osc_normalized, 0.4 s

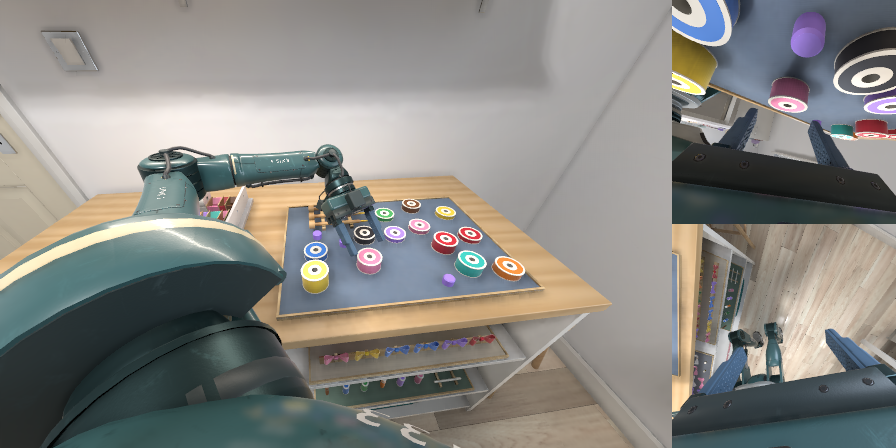R 379 -295 1107, 0 0 -100, 0 -100 0, 110. L 386 303 849, -8 -74 -67, 99 -10 0, 72. Base. Head 49 37. Camera 86 65 1186, 53 60 -60, 75 -66 0

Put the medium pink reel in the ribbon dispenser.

[0.000, 0.000, 0.000, 0.000, 0.000, 0.000, -1.00, 0.010, -0.015, -0.190, -0.001, 0.000, -0.008, -0.30, 0.000, 0.000, 0.000, 0.000, 0.000]
